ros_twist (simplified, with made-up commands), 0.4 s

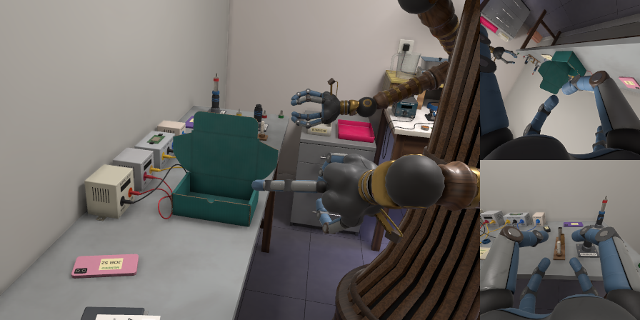R 290 -564 944, 85 -52 -12, -44 -54 -72, 70, tips 0 -45 179, 45 0 179, 0 45 179, -45 0 178. L 702 234 1039, -4 -84 -53, 26 51 -82, 17, tips 0 19 163, 146 0 157, 0 -18 163, -146 0 158. Base. Camera 1182 877 1465, -38 -83 -42, -92 39 5

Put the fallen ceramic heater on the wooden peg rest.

right_twist: {linear: {x: -0.004, y: 0.002, z: 0.004}, angular: {x: 0.01, y: 0.01, z: 0.01}}
right_gripper: {position: 0.070}
right_thumb: {thumb_x: 0.000, thumb_y: 0.000, thumb_z: 0.000}
right_index: {index_x: 0.000, index_y: 0.000, index_z: 0.000}
right_middle: {middle_x: 0.000, middle_y: 0.000, middle_z: 0.000}
right_ring: {ring_x: 0.000, ring_y: 0.000, ring_z: 0.000}
left_twist: {linear: {x: 0.001, y: 0.000, z: -0.001}, angular: {x: 0.00, y: 0.00, z: 0.00}}
left_gripper: {position: 0.018}
left_thumb: {thumb_x: 0.000, thumb_y: 0.000, thumb_z: 0.000}
left_index: {index_x: 0.000, index_y: 0.000, index_z: 0.000}
left_middle: {middle_x: 0.000, middle_y: 0.000, middle_z: 0.000}
left_ring: {ring_x: 0.000, ring_y: 0.000, ring_z: 0.000}
cmd_vel: {linear: {x: 0.000, y: 0.000}, angular: {z: 0.000}}
